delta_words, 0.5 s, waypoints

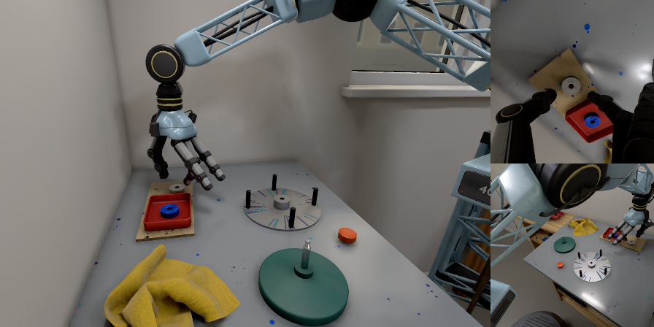R -180 297 630, 0 100 -1, 90 0 -44, 57, tips 0 -41 176, 30 123 158, 0 39 178, -30 124 158. Camera 361, 1 38 92, 100 -3 0

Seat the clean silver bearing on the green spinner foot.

R left 1 down 7 away 5 ccw 1 open 1t500500500i500502498m500500500r500501499
